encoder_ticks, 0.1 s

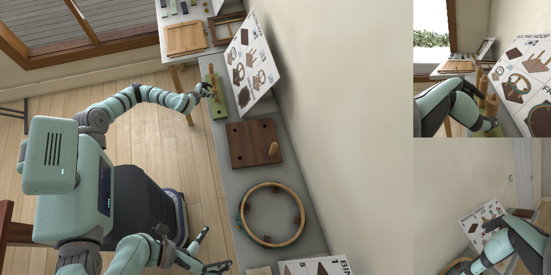R joints 6 132 30 139 -139 78 -30, 470 -248 1176, 78 39 -49, 43 -90 -3, 81, tips 13 -10 103, 18 89 104, 3 90 105. L joints 31 55 -17 116 134 130 -88, 547 417 928, 75 11 -65, 14 -99 0, 27, tips 13 -12 105, 13 -66 105, 5 -37 62. Torso joints 203. Base. Camera 513 -273 1874, -3 44 -90, 98 -15 -10
2114,3551,2388,3629,472,2935,1710,81,13,-10,103,18,89,104,3,90,105,2400,2669,1854,3368,3575,3527,1051,27,13,-12,105,13,-66,105,5,-37,62,203,0,0,2048

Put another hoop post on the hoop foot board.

2115,3551,2388,3630,472,2936,1710,81,13,-10,103,18,89,104,3,90,105,2402,2645,1853,3336,3577,3486,1066,27,13,-12,105,13,-66,105,5,-37,61,203,0,0,2048
